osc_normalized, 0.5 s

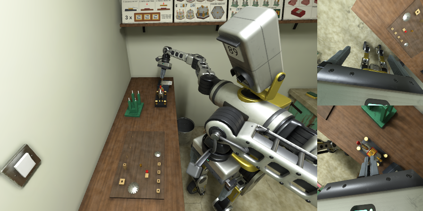R 49 -728 241, 32 13 -94, 37 -93 0, 4. L 379 140 378, 0 0 -100, 0 -100 0, 110. Base. Camera 596 275 809, -36 -71 -61, -88 47 -3

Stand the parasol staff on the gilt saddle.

[0.074, 0.023, -0.023, -0.015, -0.013, -0.001, 0.93, 0.000, 0.000, 0.000, 0.000, 0.000, 0.000, -1.00, 0.000, 0.000, 0.000]
